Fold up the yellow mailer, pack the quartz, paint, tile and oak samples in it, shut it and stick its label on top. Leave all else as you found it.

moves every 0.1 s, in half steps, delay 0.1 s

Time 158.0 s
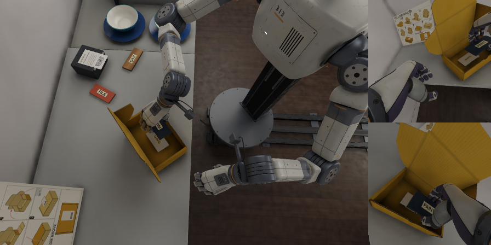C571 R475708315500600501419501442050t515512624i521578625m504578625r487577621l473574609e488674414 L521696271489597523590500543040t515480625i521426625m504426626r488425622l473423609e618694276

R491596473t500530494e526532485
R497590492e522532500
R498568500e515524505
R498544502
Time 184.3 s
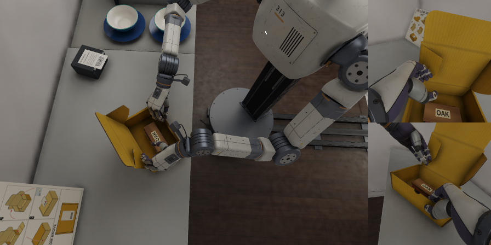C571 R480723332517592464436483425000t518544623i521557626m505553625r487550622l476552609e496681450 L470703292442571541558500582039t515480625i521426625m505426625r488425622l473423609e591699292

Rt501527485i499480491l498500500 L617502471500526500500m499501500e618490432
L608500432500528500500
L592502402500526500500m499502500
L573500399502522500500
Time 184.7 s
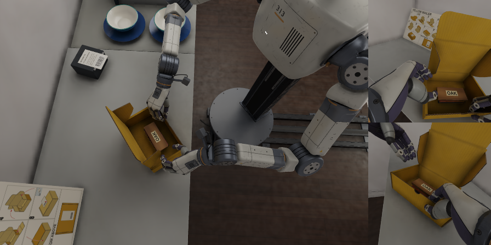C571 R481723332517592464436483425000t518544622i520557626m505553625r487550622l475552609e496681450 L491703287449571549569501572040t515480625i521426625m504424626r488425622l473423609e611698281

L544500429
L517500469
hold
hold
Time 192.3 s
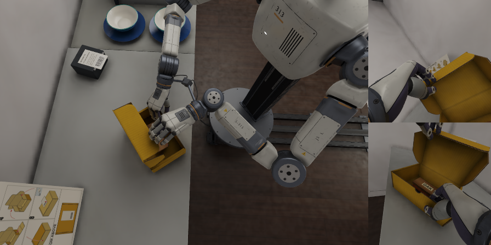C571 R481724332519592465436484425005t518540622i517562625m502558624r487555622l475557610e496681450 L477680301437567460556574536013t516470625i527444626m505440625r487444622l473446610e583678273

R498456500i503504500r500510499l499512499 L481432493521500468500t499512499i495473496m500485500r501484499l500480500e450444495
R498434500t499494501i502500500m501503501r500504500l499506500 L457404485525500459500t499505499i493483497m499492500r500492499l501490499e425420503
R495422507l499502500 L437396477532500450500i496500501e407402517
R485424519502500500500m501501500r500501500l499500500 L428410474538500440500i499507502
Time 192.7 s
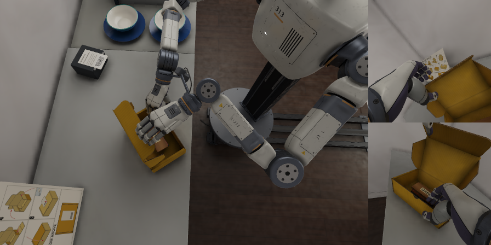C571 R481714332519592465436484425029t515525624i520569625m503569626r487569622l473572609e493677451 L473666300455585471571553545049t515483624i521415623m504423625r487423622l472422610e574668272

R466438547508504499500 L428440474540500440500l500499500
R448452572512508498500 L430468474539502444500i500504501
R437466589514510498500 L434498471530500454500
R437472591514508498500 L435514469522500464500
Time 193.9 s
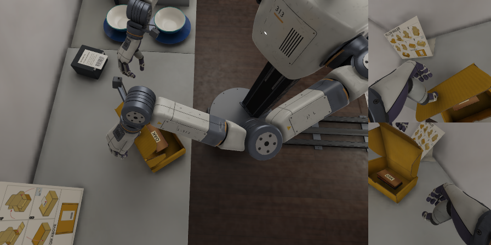C571 R454696371517596480426500433030t515525625i521570625m504569625r487570622l473572609e493651474 L458673295514599509583483553044t515483624i521424626m504424625r487423622l473421609e550643288

L514534508
L507524503
Lt500499501
hold
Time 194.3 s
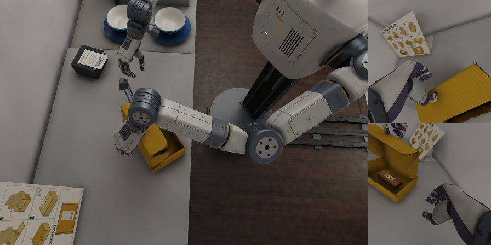C571 R454696371517597480426500433030t515525625i521570625m504569625r487570622l473572609e493651474 L460677296515598510583482553045t515484624i521424626m504424625r487423622l473421609e552648286

hold
Lt499496500
hold
R498500498
R498502498 Lt499495499
hold
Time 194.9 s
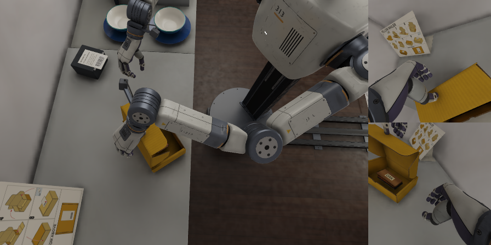C571 R454696371517597480426500433030t515525625i521570625m504569625r487570622l473572609e493651474 L460677296515598510583482553046t515485625i521424626m504424625r487423622l473421609e552648286

Lt499495499
hold
hold
L500518500498500502500t500497500i500502500m500501500r500502500l500502500
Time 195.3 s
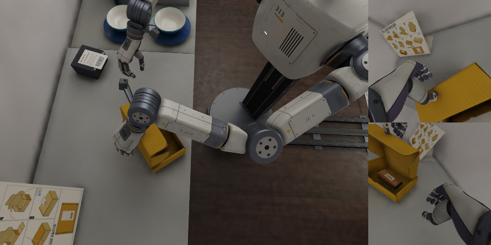C571 R454696371517597480426500433030t515525625i521570625m504569625r487570622l473572609e493652474 L460677296515598510583482553043t515482624i521424626m504424625r487423622l473421609e552648286

L502532500497500505500t500491499i500506499m500503499
L506538501495500505500t501483497i500509498m500505499l500502500
L508536501495498505500t502479496i500510498m500505499r500504500l500505500
L511530502495498507500t500502501i500497501m500499501r500501500l500501500
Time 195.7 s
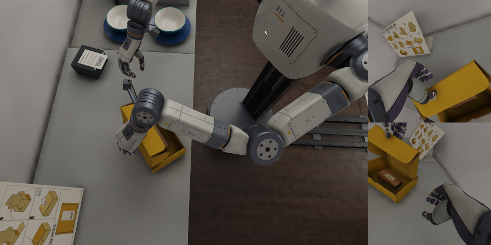C571 R454696371517597480426500433030t515525625i521570625m504569625r487570622l473572609e493652474 L461680297512599508584485553030t515475623i521431624m504428624r487425622l473424609e553651285

L511526506496500509500t500512503i500492502m500496501r500499500l500498500
L521518513494500509500t500516503i500491501
L529518517492500512500t500511501m500497500r500497500l500497500
L537524524490500514500l500498500
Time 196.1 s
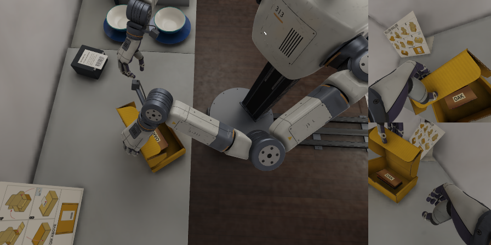C571 R454696370517597480426500433030t515525625i521570625m504569625r487570622l473572609e493652474 L464684299507600505584492554044t515484625i521425626m504425625r487425622l473423609e557656283

L541530525489500516500
L541536525487500519500t501500499e543540478
L541540525485500521500t500498500i500501500r500502500l500502500e543538480
L539546523486500523500t500499500i500501500r500501500l500501500
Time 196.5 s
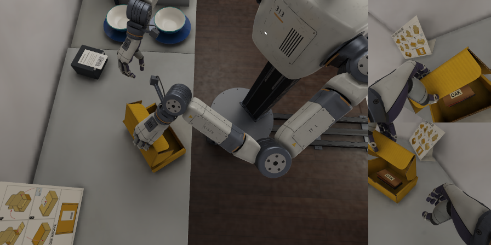C571 R454696371517597480426500433030t515525625i521570625m504569625r487570622l473572609e493651474 L472690303495600497584506554052t515489625i521423625m504423625r487423622l473421609e564664278

L534548522486500523500t499502500i500498500m500498500r500498500l500497500
L530552519485500521500r500497500
L523550516485500521500
L518546511487500519500t500498500i500501500m500501500r501500500l500501500
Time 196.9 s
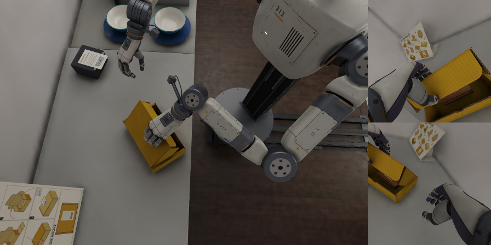C571 R454696371517597480426500433030t515525625i521570625m504569625r487570622l473572609e493651474 L478698307480597487582524552057t515493625i521420625m504420625r487422622l473419609e572672276

L514542510489500516500t500496500i500502500r500504500l500504500
L509540504492500514500t500498500i500501500m500501500r500501500l500501500
L505540503494500511500t500501500i500499500m500498500r500498500l500497500e516518501
L502538500493500507500t500503500i500496500m500496500r500495500l500494500
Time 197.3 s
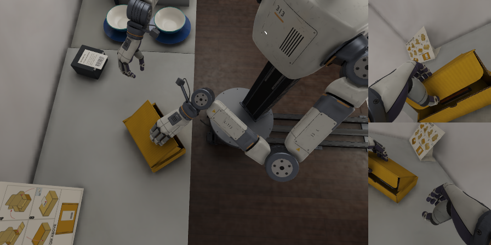C571 R454696371517597480426500433030t515525625i521570625m504569625r487570622l473572609e493651474 L480705309469593481578536550059t515494624i521420625m504420625r487423622l473421609e578678277

L504530501496500503500t500504500i500491500m500491500r500490500l500491500
L513516506510500486500i500491500m500491500r500489500
L523504514521500468500i500493500m500492500r500493500
L525500516529500456500t500502500i500497500l500497499
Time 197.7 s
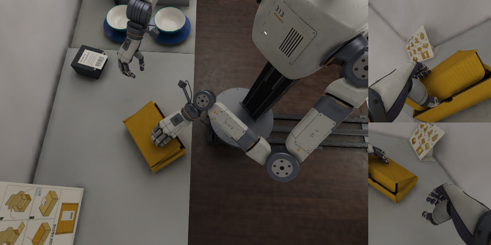C571 R454696371517597480426500433030t515525625i521570625m504569625r487570622l473572609e493652474 L482709310472594483579533551075t515499624i521409625m504408625r487411622l473411609e579680277

L523500516528500454500t501493500i499504500m500503500r500505500l500502500
L516506511527500459500t501490500i499507500m500506500e474482505
L512510508522500466500t500491500i500507500r500499500l500498499
L507514505518500474500t500492500i500506500m501507500
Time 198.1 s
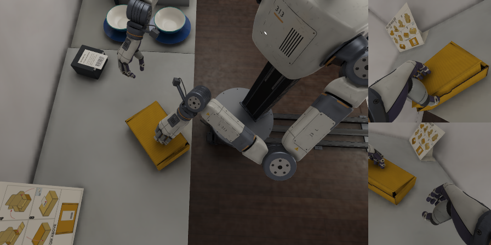C571 R454696371517597480426500433030t515525625i521570625m504569625r487570622l473572609e493652474 L487709313500600500584500554068t515492624i521411625m504407625r487414622l473413609e575677278

L507514505513500481500t500505500i500499500m501503500l500499500
L505514503506500489500
L502514502m500501501l500501501
L500512500502500498500t500502500i500498500l500499500
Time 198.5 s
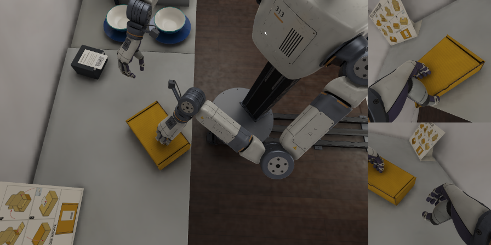C571 R454696371517597480426500433030t515525625i521570625m504569625r487570622l473572609e493652474 L489712314511599507583487553068t515495624i521412625m504411625r487410622l473410609e573676279

L500512500l500498500
hold
Li501497500
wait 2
R480508512503520516500 L500506500
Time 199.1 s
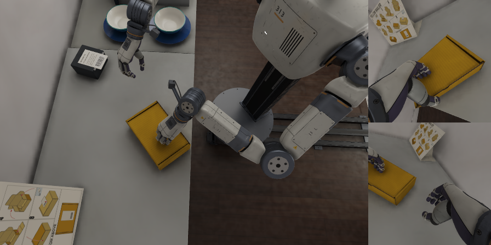C571 R454696371517597480426500433030t515525625i521570625m504569625r487570622l473572609e493652474 L489712314510599507584487554069t515496625i521412625m504411625r487410622l473410609e573676279

R462516527504540534500 L500500500i501496500m500500501
R453520535502552546500 L500496500
R451518535503556550500 L500492500
R451516533503558552500 L500488498i500501500m499500500
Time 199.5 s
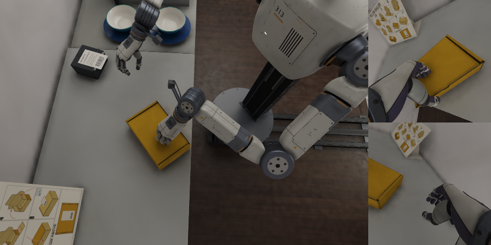C571 R448699375495598481415486450030t515525625i521570625m504569625r487570622l473572609e495653476 L489712315511599507583486553071t515496625i522409625m504411626r487410622l473410609e573676279

R451518531504560554500 L498484498i499502500
R451520531502560555500 L498484498m500500499
R449524532501560553500e502576443 L498484500
R447524534503560552500e502574433 L500482500
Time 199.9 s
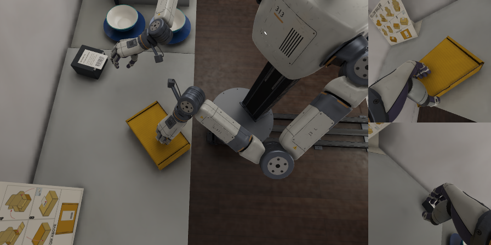C571 R436702382456590492412455485030t515525625i521570625m504569625r487570622l473572609e497664471 L489709314512599508583486553070t515496625i521410625m503411625r487410622l473410609e572675279

R449524532505558552500e502572422 L500480500t500495500i500506500m500504500r500505500l499503500
R458522526504550544500e503560428 L500476500
R467518520504538532500 L503474493500504500500t500499500i500501500m500501500
R480508512501522518500 L512466465502524502500t500492500i500504500m500503500
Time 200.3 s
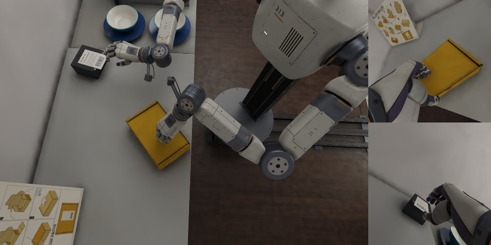C571 R426705389431570515431429514030t515525625i521570625m504569625r487570622l473572609e497677458 L489705314512599508583486553063t515492625i521415625m504414625r487414622l473415610e571673278

L524462431505546503500t499500500i500501500m500500501
R500500500500502502500 L535460402507564505500t500493500i500505500m500502500
L541462391507574505500t500502500i500499500m500501500
L541464389507578505500m500501500
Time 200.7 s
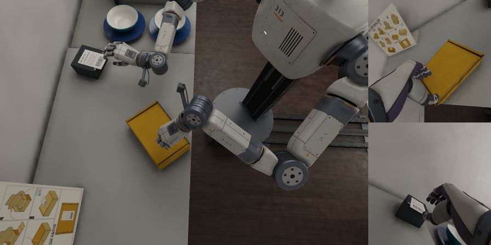C571 R423706391427564523439423520030t515525625i521570625m504569625r487570622l473572609e497680454 L493698303512599507595486529057t515489625i521417625m504415626r487415622l473416611e581669268

L537466392507578505500
L536466396507572507500
L532470407507564507500
L522482441505542503500
